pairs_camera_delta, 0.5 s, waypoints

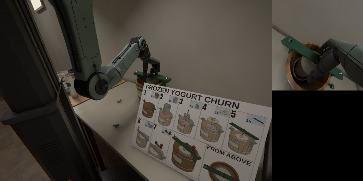R 100 -96 860, 9 88 47, 68 -40 61, 79, tips 20 -11 148, 20 121 149, 8 53 89, -13 49 80. Base. Camera 505, -10 -88 -46

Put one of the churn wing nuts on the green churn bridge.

position x=-8 y=-67 z=-35 grip=-29 thumb thumb_x=+0 thumb_y=+19 thumb_z=+1 index index_x=+0 index_y=-24 index_z=+1 middle middle_x=+0 middle_y=+0 middle_z=+0 ring ring_x=+0 ring_y=+0 ring_z=+0 | base forward=+0 left=+0 turn_left=+0.0
